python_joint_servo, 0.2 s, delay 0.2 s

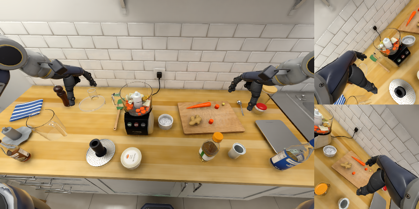R joints 73 88 -62 104 85 -82 16, 477 -300 326, 0 1 -100, 97 24 0, 88, tips 15 -6 124, 23 95 126, 6 99 125, -10 40 66, -21 39 60. L joints 68 83 -54 104 80 -91 14, 474 300 336, 1 0 -100, -97 26 0, 96, tips 15 12 123, 23 -106 124, 6 -106 125, -10 -40 66, -21 -39 60. Torso joints 692. Base. Head 2 46. Camera 113 3 654, 69 2 -72, 4 -100 0
right.servo_j([1.269, 1.543, -1.075, 1.807, 1.486, -1.432, 0.277])
right.gripper.move(0.088)
right.move_thumb(0.015, -0.006, 0.124)
right.move_index(0.023, 0.095, 0.126)
right.move_middle(0.006, 0.099, 0.125)
right.move_ring(-0.010, 0.040, 0.066)
right.move_little(-0.021, 0.039, 0.060)
left.servo_j([1.194, 1.449, -0.941, 1.807, 1.398, -1.584, 0.251])
left.gripper.move(0.096)
left.move_thumb(0.015, 0.012, 0.123)
left.move_index(0.023, -0.106, 0.124)
left.move_middle(0.006, -0.106, 0.125)
left.move_ring(-0.010, -0.040, 0.066)
left.move_little(-0.021, -0.039, 0.060)
torso.move(0.692)
base.move(0.000, 0.000, 0.000)
head.move(0.035, 0.804)

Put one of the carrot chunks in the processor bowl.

right.servo_j([1.203, 1.407, -1.283, 1.778, 1.212, -1.288, 0.406])
right.gripper.move(0.051)
right.move_thumb(0.015, 0.015, 0.124)
right.move_index(0.024, 0.077, 0.125)
right.move_middle(0.006, 0.080, 0.125)
left.servo_j([1.195, 1.446, -0.943, 1.808, 1.396, -1.583, 0.250])
torso.move(0.693)
head.move(0.037, 0.804)
